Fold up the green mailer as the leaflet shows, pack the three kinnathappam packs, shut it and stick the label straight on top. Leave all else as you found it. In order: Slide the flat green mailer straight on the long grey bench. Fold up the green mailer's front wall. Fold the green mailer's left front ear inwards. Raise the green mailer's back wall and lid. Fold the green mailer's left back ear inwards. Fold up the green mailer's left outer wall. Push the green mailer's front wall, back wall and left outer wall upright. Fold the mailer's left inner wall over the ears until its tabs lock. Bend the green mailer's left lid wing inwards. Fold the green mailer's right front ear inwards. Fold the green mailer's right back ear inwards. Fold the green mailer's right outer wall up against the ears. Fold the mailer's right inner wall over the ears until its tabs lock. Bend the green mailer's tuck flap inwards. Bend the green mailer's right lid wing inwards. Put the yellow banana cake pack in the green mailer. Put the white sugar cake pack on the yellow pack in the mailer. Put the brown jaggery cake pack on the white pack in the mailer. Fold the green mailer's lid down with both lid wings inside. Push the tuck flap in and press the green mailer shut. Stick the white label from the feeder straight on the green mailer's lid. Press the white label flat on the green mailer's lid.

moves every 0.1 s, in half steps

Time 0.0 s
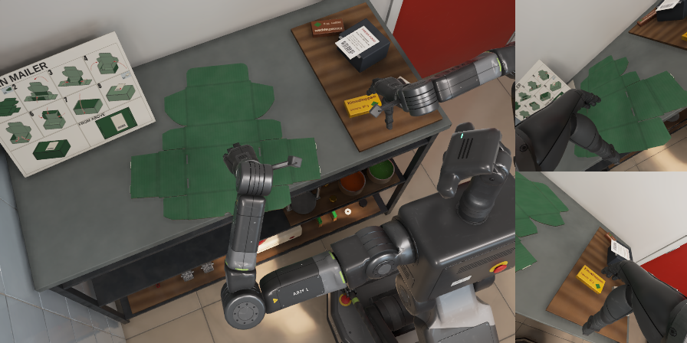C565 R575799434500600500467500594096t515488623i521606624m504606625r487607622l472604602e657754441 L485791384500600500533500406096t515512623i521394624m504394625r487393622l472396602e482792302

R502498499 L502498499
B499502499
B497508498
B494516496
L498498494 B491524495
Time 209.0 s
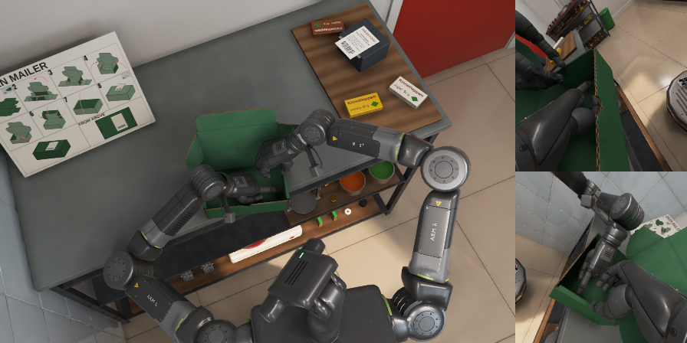C565 R501809392499600500401499488026t515526625i521567625m504567625r488568622l473570610e593745363 L480834381494600497410493458000t532417587i532359599m505460564r490462559l478463554e407810325

R502518499 Li505501501
R504524499 Li497498499
R504530499 Li490498498
Li487498498
R504530499498498501500 Li487500499
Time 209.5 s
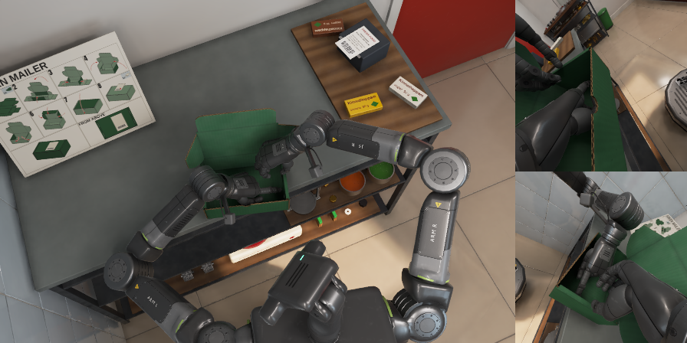C565 R501809392500600501401500488025t515527624i521567625m504567625r488568622l473570610e592745363 L481835380493600497409492459000t532417587i524354594m505460564r490462559l478463554e407811325

Li489502502
Li495505504
Li504506507
Rt500498501 Li512506506
Li512508509
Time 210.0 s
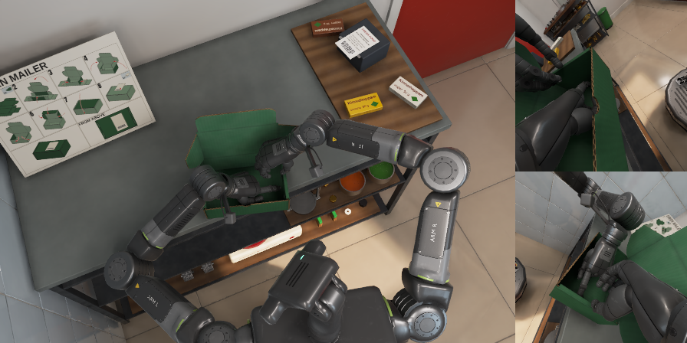C565 R502809392500600501401500488025t515528624i521567625m504567625r488568622l473570610e592745363 L481835380493600497409492459000t532417587i524356595m505460564r490462559l478463554e408811325

R502528499 L488488501500500500500i512509510
R502530499t500497501 L472468505501498496500i512508508
L457450509504496493500i507507507
R503532497t499497501 L452442513506496490500i498498498
L463456510504498491500i492494494
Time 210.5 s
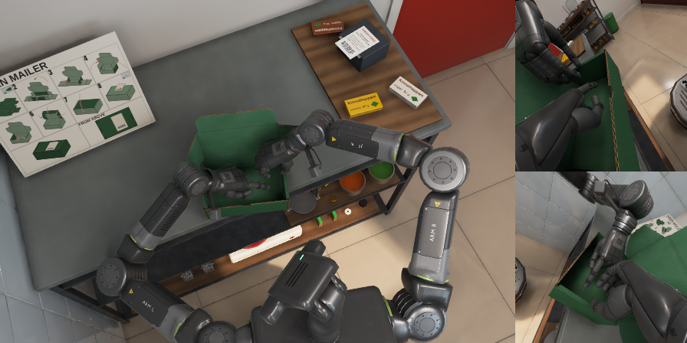C565 R501809392500600501401500488026t516527624i521567625m504567625r488568622l473570610e592745363 L472825382498600500410499456000t532417587i534362603m505460564r490463559l478463554e404808322

L483476505i492493493
Li495496496
hold
Rt499497502 Li499499499
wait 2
L501500502
Rt498496501 L501502504
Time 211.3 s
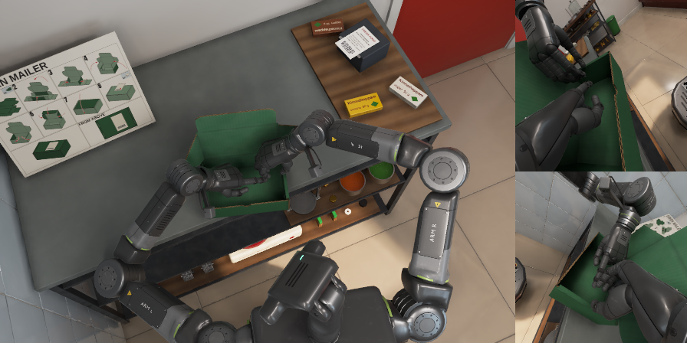C565 R501809392500600501401500488025t515527625i521567625m504567625r488568622l473570610e592745363 L471824382500600500410500456000t532417587i527356597m505460564r490462559l478463554e403807321

hold
hold
hold
L501498502500488500500t498519520i497521518m500502520r500503519l501504515
L501498502499478502500t489564537i494552528m499472556r498478555l499492542
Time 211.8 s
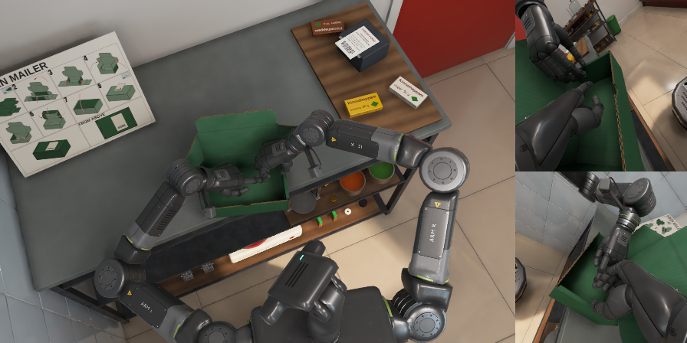C565 R501809392500600501401500488025t515527625i521567625m504567625r488568622l473570610e592745363 L471824382500600500411500454000t532420592i526360601m505462568r490464563l478464557e403807321

L499498504499472502500i495546524m499460556r497458558l494460553
L499498504498472501500t488547516i497532509r498457537l493447537
L499498504498472501500t491526503i499517503m499479508l496460512
L499500504498472501500i500510501m500489503r500486502l500486500
Rt499496501 L499500504501472502500l500495499
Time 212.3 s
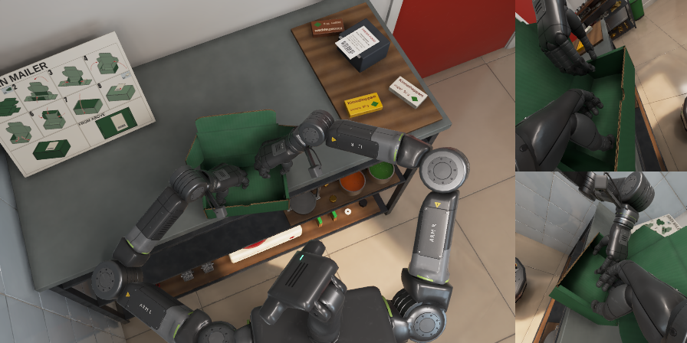C565 R501809392500600501401500488026t515527624i521567625m504567625r488568622l473570610e592745363 L471824383499600498425498434056t516488625i521414626m504420624r488421620l472416610e402806319

L499500504501472502500m500496501
L501498504499472502500
L501498504498472501500l500499500
L501500504498472501500
L499500504498472501500
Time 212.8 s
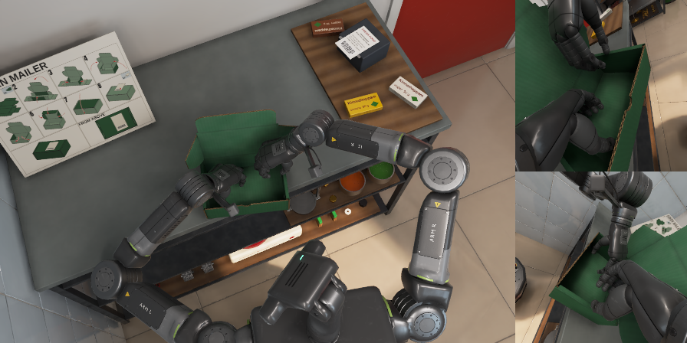C565 R501809392500600501401500488026t515527624i521567625m504567625r488568622l473570610e592745363 L470824384499600497443497418060t515490625i521416626m504416625r487415621l472413609e402805319

L499500504499472502500
L500498506499472502500e502490508
L499498504499472502500
L501498504498472501500
L501500504498472501500
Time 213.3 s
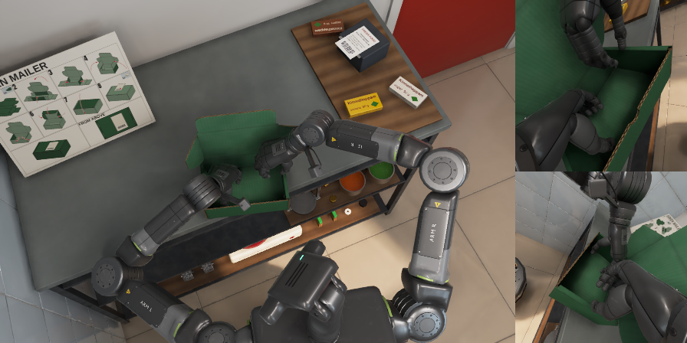C565 R501809392500600501401500488026t515527624i521567625m504567625r488568622l473570610e592745363 L470824384498600496464495407060t515490625i521416626m504416625r487415621l472413609e403804321

L499502504501474502500
Rt499495501 L499512504501484502500
L501524502
L502532501
L500530500
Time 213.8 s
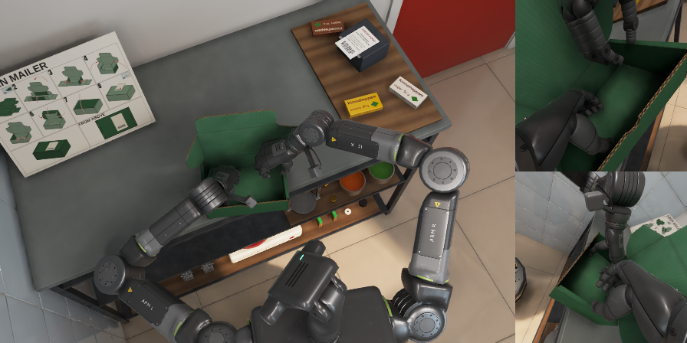C565 R501809392500600501401500488026t515526624i521567625m504567625r488568622l473570610e592745363 L470828385498600495476495403060t515490625i521416626m504416625r487415621l472413609e404805322

L500520500
L500516500
Lm500499500
L500514500494500502500i500499500
hold
R504522501t500488501i500506500m500507500r500506500l500507500
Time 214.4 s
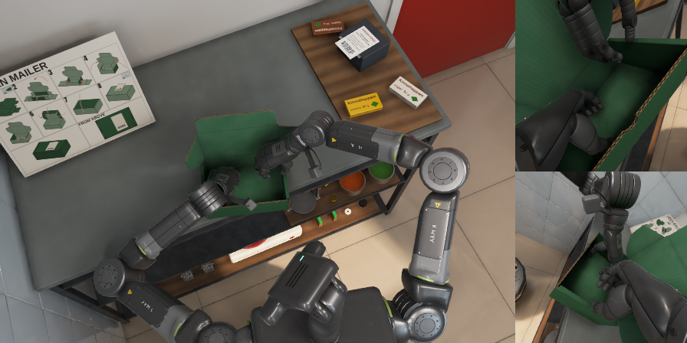C565 R501809391500600501401500488026t514526624i521568625m504567625r488568622l473570610e592745363 L470828385499600497476497403059t515490625i521416625m504416625r487415621l472413609e403806321

R504502501t501481500i500512500m500512500r500512500l500512500 Lm500499501
R506482492496502509500t501479500m500511500 Li499499501
R510462477496506524500t501480500 L500514500m500498501
R516448465497510534500t500499500
R519448462494512539500t500507500 Lm500496501
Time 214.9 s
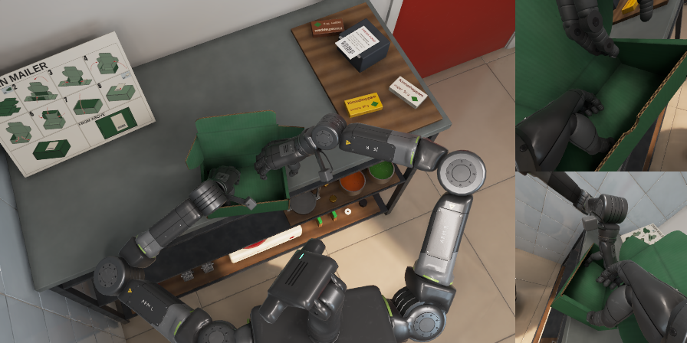C565 R503802387485599499401485492057t515507624i521579625m504579625r488580622l473581610e601745361 L470828385499600498476497403058t515490625i521418626m504417625r487415621l472413609e403806321

R525454479489512538500 Li500496500
R535456505487512537500t500505500 Li500496500
R545460528484512535500 Li500496500
R550460539483514536500
R550460541483514536500 Li500495500m500497501
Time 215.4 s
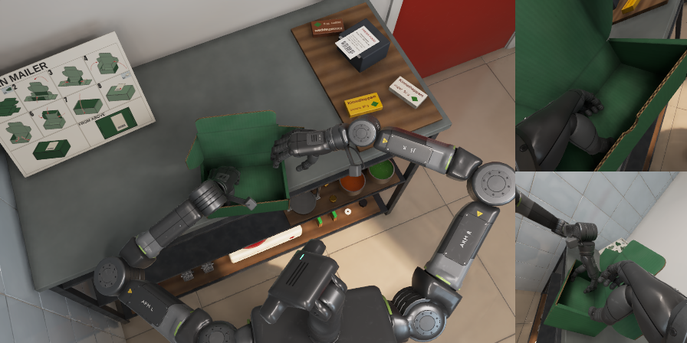C565 R511791390454589491411455507050t515514624i521579625m504579625r488580622l473581610e620756358 L470828385499600498476497403059t515490625i521417625m504416625r487415621l472413609e403806321

R550460539483514536500
R550460539483514536500
R550460539482514534500 Li500494500
R545462538482512534500
R537464538479512530500
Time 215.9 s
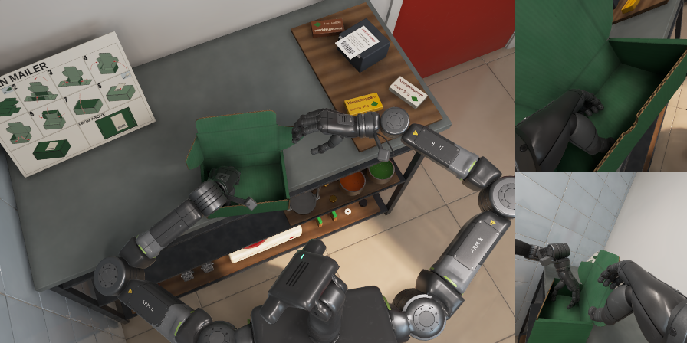C565 R522780399429569486430433524050t515514624i521579625m504579625r488580622l473581610e632770355 L470828385499600498476497403059t515490625i521417625m504416625r487415621l472413609e403806321

R519470542476510525500 Lm500496501
R497476544471508516500 Li500493500
R472484545467504509500
R453492548463502501500
R437496537468502498500 Li501493500
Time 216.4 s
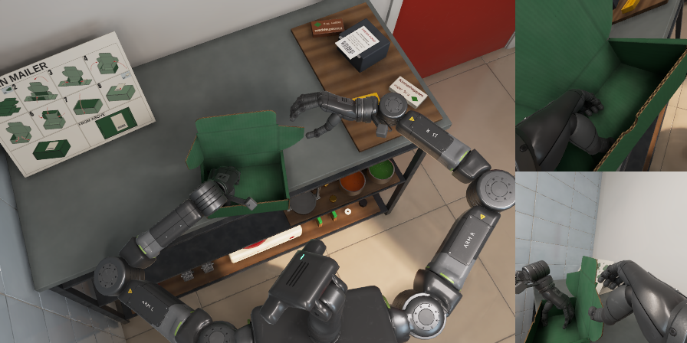C565 R518775410422557472438437546050t515514624i521579625m504579625r488580622l473581610e627773359 L470828385499600497476497403059t515490625i521417625m504416625r487415621l472413609e403806321

R424496516 Li501492500
R419498499
R416500493500500500500
R428498492504500501500
R447496493515502502500
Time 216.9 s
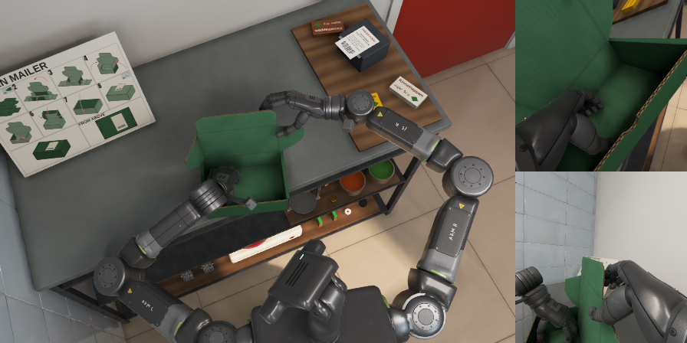C565 R498775410423556471437438548050t515514624i521579625m504579625r488580622l473581610e613770367 L470828385499600498476497403060t515490625i521414625m504416625r487415621l472413609e403806321

R472494495528502503500
R490494494536500505500
R498494492540500504500 Li500496500
R502496491540500504500 Li500497500
R503496487541500506500 Li500498500
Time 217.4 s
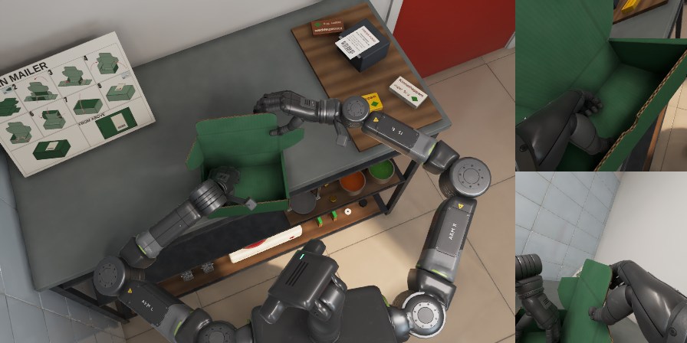C565 R496774409421560490440425526050t515514624i521579625m504579625r488580622l473581610e612773368 L470828385499600498476497403061t515490625i521413625m504416625r487415621l472413609e403806321

R503498487541500506500
R503498487542500503500 Li499499500
R503496487542500503500
R503496487543500505500t497501500 Li499500500m499495502
R503498487541500506500t495502499
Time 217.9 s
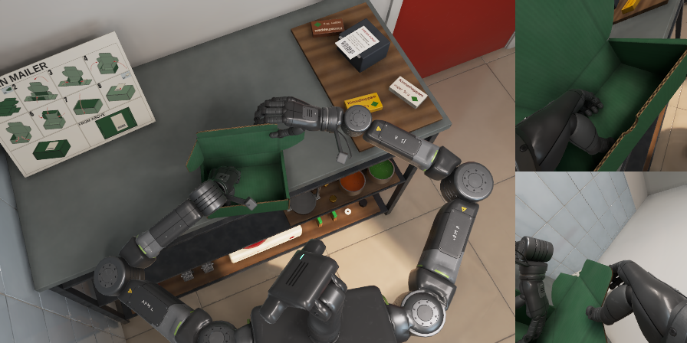C565 R496773406418556511443418498052t520513625i520580625m504579625r488580622l473581610e615779367 L470828385499600498476497403061t515490625i521413625m504416625r487415621l472413609e403806321

R501500487543500505500t493502499 Li500501500
R501502487543500505500t491503499 Li500501500
R501502489545500505500t490503499
R501502489545500505500t488504499i501499500 Li500502500m500494501
R501502487545500505500t487504499
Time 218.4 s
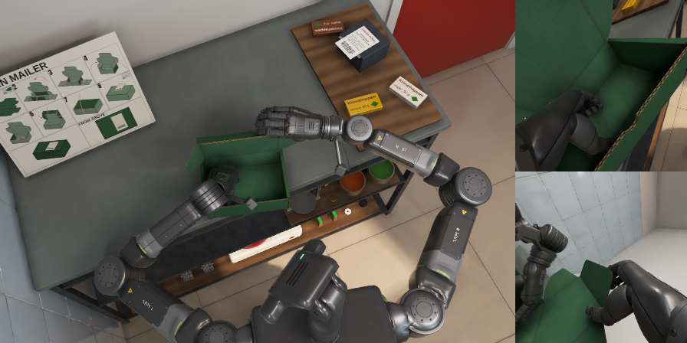C565 R497774404416546529446421470050t521514624i520579625m504579625r488580622l473581610e617787367 L470828386499600498476497403061t515490625i521413625m504416625r487415621l472413609e403806321

R503504487545500505500t486503499i502499500 Lm500494502
R503506487544500503500t485503499 Li500504501
R501506489544500503500t484502499 Li500505501
R499508490545498505500
R499510490545498505500t486499499i503499500 Li500506500
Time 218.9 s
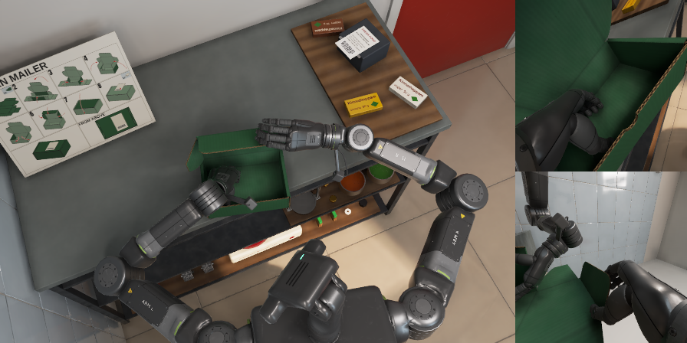C565 R497775402415530544449435445046t513519624i520579625m504579625r488580622l473581610e618795366 L470828386499600498476498403061t515490625i521413626m504416625r487415621l472413609e403806321

R499512490544498503500t488497500
R500512492544498503500t490496500 Li500507500
R500514494542498503500t493494500
R499516496542498503500t496494500
R499518498542500503500t498493500
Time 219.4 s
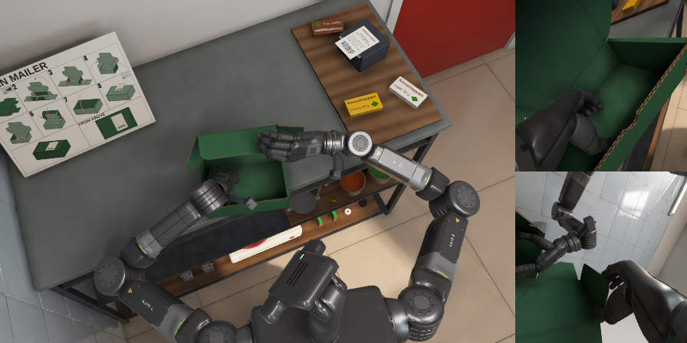C565 R497777400414510550451457424046t508518624i522579625m504579625r488580622l473581610e616805366 L470828386499600498476498403060t515490625i521415626m504416625r487415621l472413609e403806321

R500524500542500503500t499492500 Li500505499
R500522500533500502500t501492500
Rt502492500i500500501
R498506501506500500500t504493501 Li500498500
Rt505493501 Li500496501
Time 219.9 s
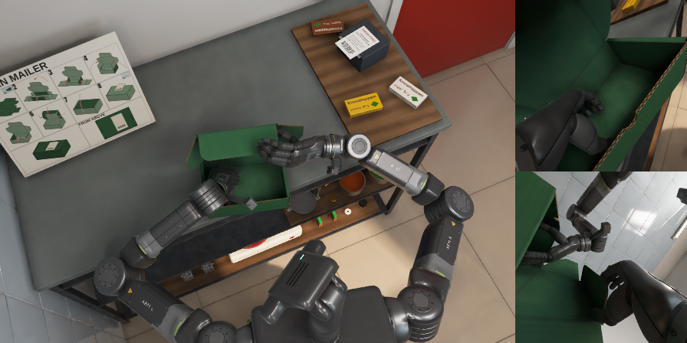C565 R497780400414498552451471418051t510513624i521579626m504579625r488580622l473581610e615812364 L470828385499600498476498403058t515490625i521419625m504415625r487415621l472413609e403806321

Rt505495501i501501500
Rt505496500
R501502502493498498500t504497500 Li500498500m500496501
R501498502481498497500t504498500
R502494499466500497500t502500500i500499499 Li500497500
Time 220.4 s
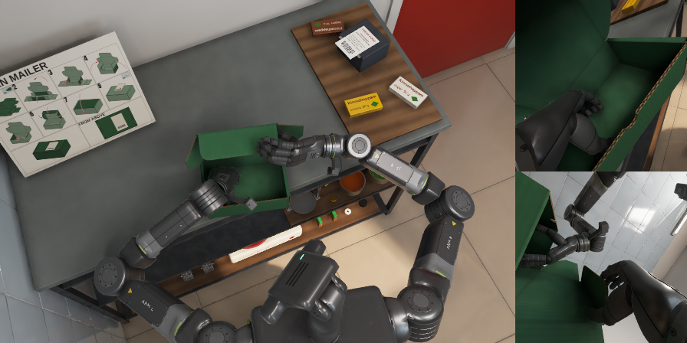C565 R497780400414500551451468419053t515512625i521580626m504579625r488580622l473581610e615811365 L470828385499600498476498403059t515490625i521417625m504415625r487415621l472413609e403806321

R502490499459500494500t500506499i500496499m500499500
R502490499457500495500t499512499i499493499m500497500r500494500l500494500
R502488499457500495500t500516498i500490499m500496499 Li500496500
R502490499457500495500t499497500i500499500m500501500r500501500l500502500 Lm500497502
R502490501458500497500i500502501
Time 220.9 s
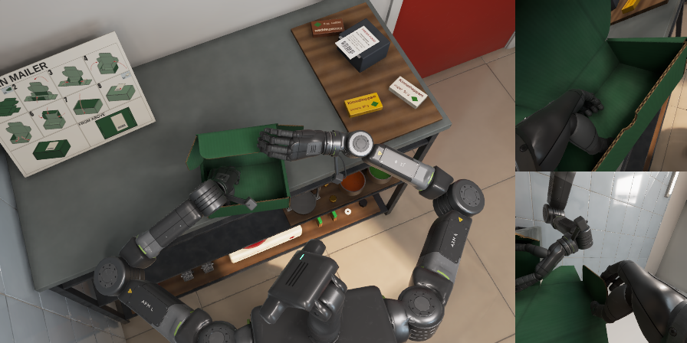C565 R497778400415524546449442437042t515521624i521577625m504577625r488577622l473579610e618802365 L470828385499600498476498403060t515490625i521417625m504414625r487415621l472413609e403806321

R504490501458500497500i500504500
R502490499460500496500r500502500 Li501497500m500498501
R508488500459498494500
R535490507459500494500i501499500
R564488516460500496500
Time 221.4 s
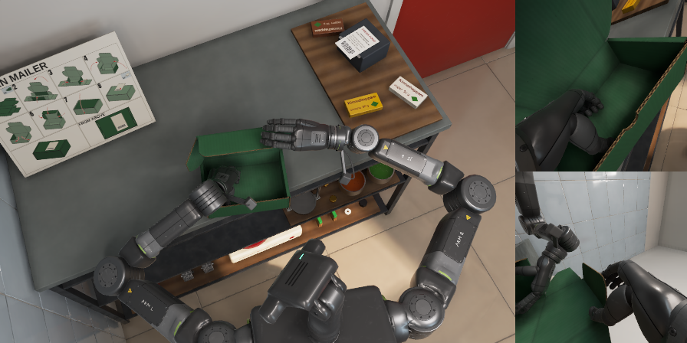C565 R502777401416542534447425461051t515514624i521582625m504579625r488580622l473582610e622793364 L470828385499600498476498403060t515490625i521415625m504415625r487415621l472413609e403806321

R584488521460500496500i501498500
R589488522458500497500i500497500 Lm499498502
R584490521460500496500
R575494524460502496500
R553500529461506494500 Li500499501
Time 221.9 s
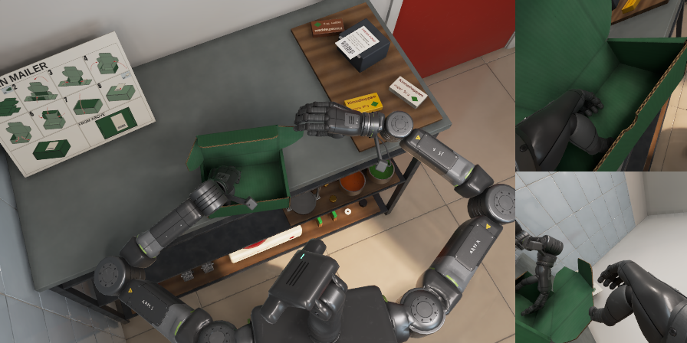C565 R522775406418554518444418490050t515514624i521579625m504579625r488580622l473582610e633787356 L470828386499600498476498403060t515490625i521415625m504416625r487415621l472413609e403806321

R528508534461512494500
R508516539463516493500i500501500
R499518544464518495500
R495518543464518495500
R493520543463518493500 Li499500499
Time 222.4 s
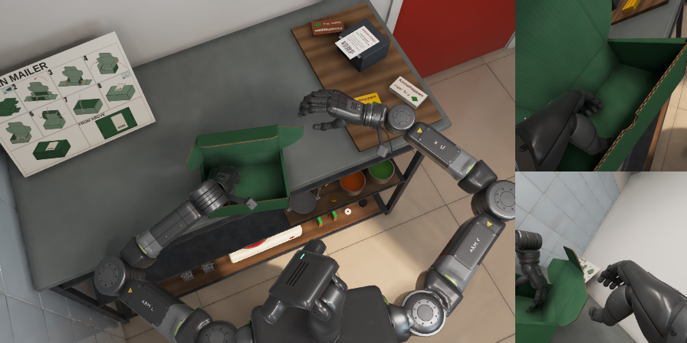C565 R524780416422562509441423524050t515514624i521580625m504579625r488580622l473582610e633781356 L470828386499600498476498403060t515490625i521415626m504416626r487415621l472413609e403806321

R492520539465518493500 Lm500497501
R489522536465520493500
R480528528465520493500
R475532521463518493500
R466538513463518493500 Li500501500
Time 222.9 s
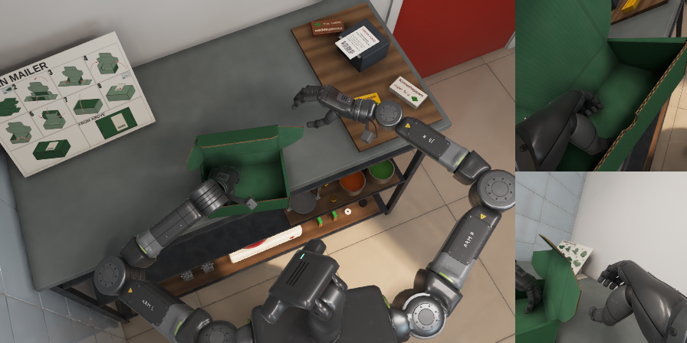C565 R520787424427568500443439555050t515514624i521580625m504579625r488580622l473582610e627772359 L470828386499600498476498403060t515490625i521415625m504416625r487415621l472413609e403806321

R463540508464520495500 Lm501497502
R458542505465520495500
R462538504467518494500
R476524502480510495500
Li500501501
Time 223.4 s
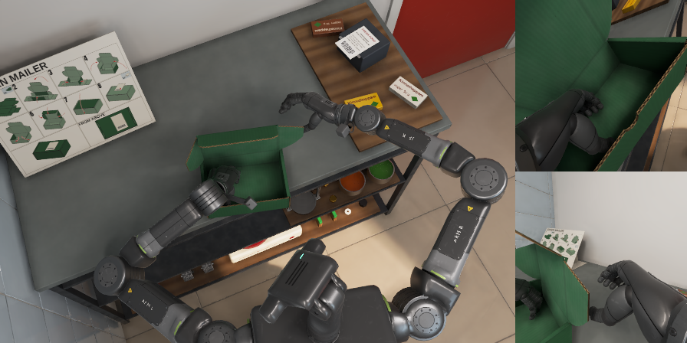C565 R512796425429570493450457575050t515514624i521580625m504579625r488580622l473582610e618762362 L470828386499600498476498403060t515490625i521415625m505416625r487415621l472413609e403806321

hold
R501498498500500500500
Li500501500
R497502488500498500500 Lm500496501
R494506470500496500500 Li501502500
R494508454500496500500 Lm499496501
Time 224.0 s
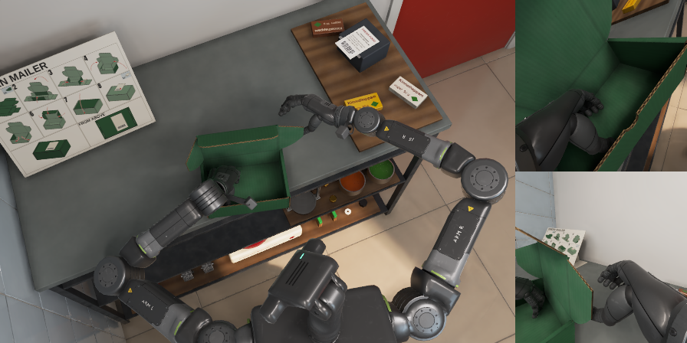C565 R512797422429570492449458575050t515514624i521580625m504579625r488580622l473582610e619762361 L470828386499600498476498403060t515490625i521415626m504416625r487415621l472413609e403806321

R499506442
R496502439500498500500
R486496440
R472486447t503498501
R458476457t505497501
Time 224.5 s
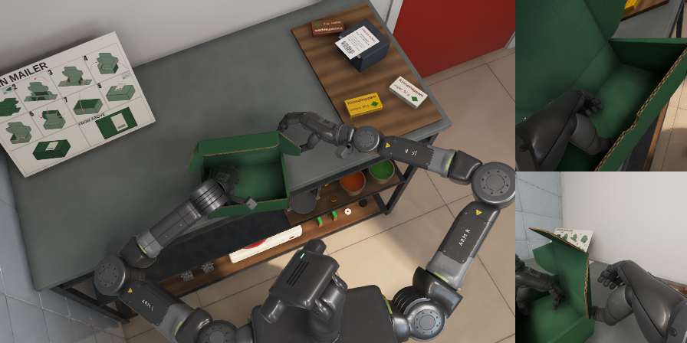C565 R510797409429570491448457574048t511516624i521580625m504579625r488580622l473582610e622758357 L470828386499600498476498403059t515490625i521416625m504416625r487415621l472413609e403806321

R450468474t506497501
R447462489t507498501
R448460507
R452462521t505502500
R464472522 Lm499495501
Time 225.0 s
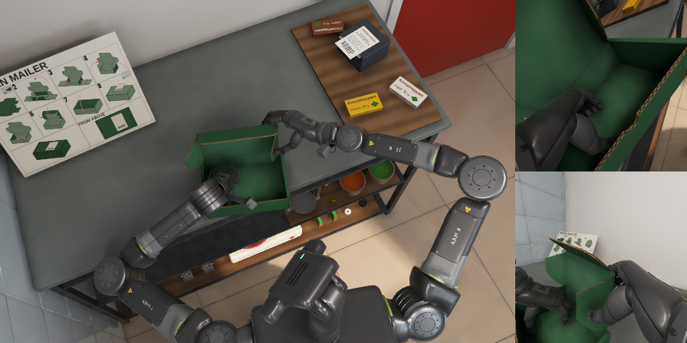C565 R498789408430570491448458574054t516510625i521580625m504579625r488580622l473582610e612749359 L470828386499600498476498403060t515490625i521416625m504416625r487415621l472413609e403806321

Rt503505500
R513500493t502506500
R540510473
R563514471t501505499i500499500 Li501501500m499496501
R576514488t499504499
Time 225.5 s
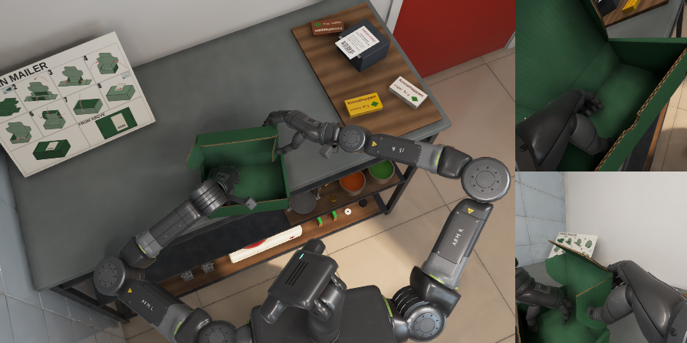C565 R502789406429570491448457574050t518515625i521581625m504579625r488580622l473582610e616749356 L470828386499600498476498403061t515490625i521416625m504413625r487415621l472413609e403806321

R562510500 Lm499498502
Rt498500500i500498500 Lm499499502
Rt498498500 Lm499500502
R498498499t498497500 Li500501500
Ri500498500 Lm500500501
